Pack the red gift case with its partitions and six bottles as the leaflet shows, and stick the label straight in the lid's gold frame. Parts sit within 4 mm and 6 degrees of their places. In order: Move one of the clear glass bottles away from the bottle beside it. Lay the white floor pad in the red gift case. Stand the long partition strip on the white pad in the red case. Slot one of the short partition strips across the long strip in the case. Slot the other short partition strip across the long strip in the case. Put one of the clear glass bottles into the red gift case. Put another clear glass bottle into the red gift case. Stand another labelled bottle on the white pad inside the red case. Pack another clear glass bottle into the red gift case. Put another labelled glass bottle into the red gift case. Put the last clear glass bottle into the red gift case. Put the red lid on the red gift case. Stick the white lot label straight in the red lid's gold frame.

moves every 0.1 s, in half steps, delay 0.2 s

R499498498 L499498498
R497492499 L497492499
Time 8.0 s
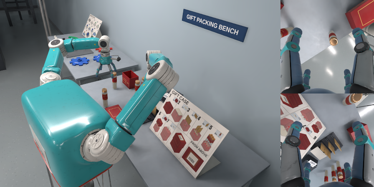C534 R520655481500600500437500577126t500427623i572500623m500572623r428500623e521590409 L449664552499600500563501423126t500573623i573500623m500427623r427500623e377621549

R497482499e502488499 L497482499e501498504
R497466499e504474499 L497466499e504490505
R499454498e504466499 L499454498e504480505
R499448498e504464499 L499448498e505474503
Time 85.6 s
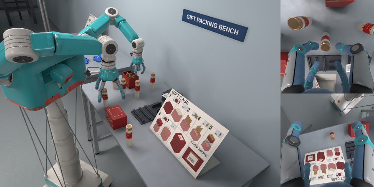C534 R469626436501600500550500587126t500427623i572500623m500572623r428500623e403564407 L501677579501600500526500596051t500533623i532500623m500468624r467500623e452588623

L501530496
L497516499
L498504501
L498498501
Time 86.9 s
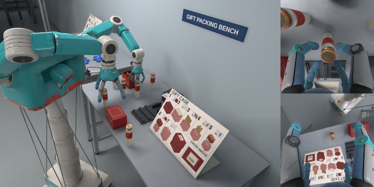C534 R469626436500600500550500587126t500427623i572500623m500572623r428500623e403564407 L501694576500600500526500596051t500533623i532500623m500468624r467500623e459603622

Lt500496500i495500500m500505500r505500500
Lt500495500i494500500m500506500r506500500
Lt500495500m500506500r506500500
Lt500495500i494500500m500506500r506500500
Lt500495500i494500500m500506500r506500500
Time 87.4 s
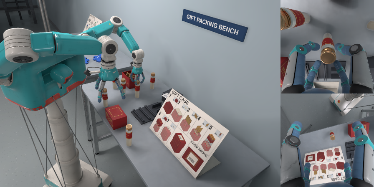C534 R469626436500600500550500587126t500427623i572500623m500572623r428500623e403564407 L501694576500600500526500596043t500529623i528500623m500472624r471500623e459603622

Lt500495500i494500500m500506500r506500500
Lt500495500i494500499m500506499r506500499
Lt500499500i494500499r501500499
Lt500497499i494500498m500506498r506500498
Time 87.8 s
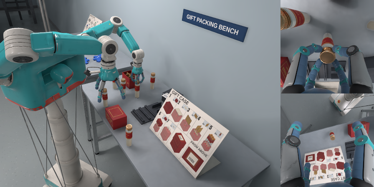C534 R469626436501600500550500587126t500427623i572500623m500572623r428500623e403564407 L501694576500600500526500596033t500524623i523500624m500477624r477500624e459603622

Lt500493497i489500495m500512495r513500495
Lt500491496i488500494m500513494r515500494
Lr513500494
hold
Lr513500495
hold
L498494501
L498478501
L498460501500502500500
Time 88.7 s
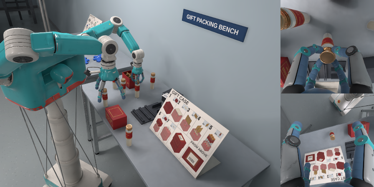C534 R469626436500600500550500587126t500427623i572500623m500572623r428500623e403564407 L501694576500600500526500596029t500522623i521500623m500479623r478500623e459603622

L497440505500510500500
L496426512500522500500
L490418528500536500500t500491496i486500494m500515493r515500493
L486422549500548500500t500489495i485500493m500516492r517500492
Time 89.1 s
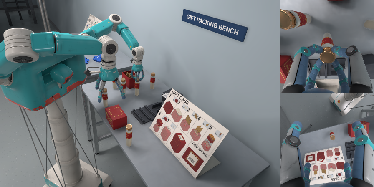C534 R469626436500600500550500587126t500427623i572500623m500572623r428500623e403564407 L501685577500600500532500595029t500522623i521500623m500479623r478500623e455594623

L481432571500562500500i484500493m500517492r518500492e441416494
L477444585500570500500
L477448596500576500500
L477452598502580499500
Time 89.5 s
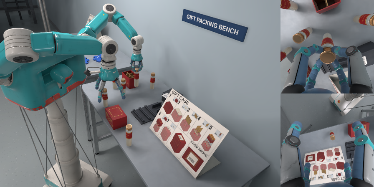C534 R469626436500600500550500587126t500427623i572500623m500572623r428500623e403564407 L498671587500600500561500580029t500522623i521500623m500480623r478500623e447580622

L477452598502580499500
L475454599502578499500
L477466592502574499500
L481484576503564501500
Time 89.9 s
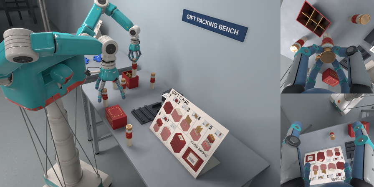C534 R469626436500600500550500587126t500427623i572500623m500572623r428500623e403564407 L494661608500600500594500534029t500522623i521500623m500480623r478500623e433568621

L486508553501550502500
L492528532500536500500
L497536516502524499500
L498532507502514499500
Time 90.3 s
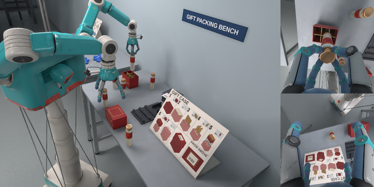C534 R469626437501600500550500587126t500427623i572500623m500572623r428500623e403564407 L490659625500600500599500484029t500522623i521500623m500480623r478500623e428568622

L499518503
L498504501
L498498501500500500500
hold
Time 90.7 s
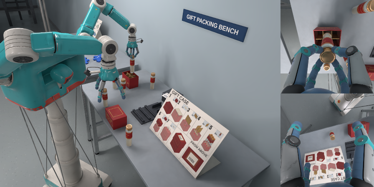C534 R469626436500600500550500587126t500427623i572500623m500572623r428500623e403564407 L490665627501600500597500475029t500522623i521500623m500480623r478500623e430570623

hold
L500500500
L501504502498500501500
L501506502
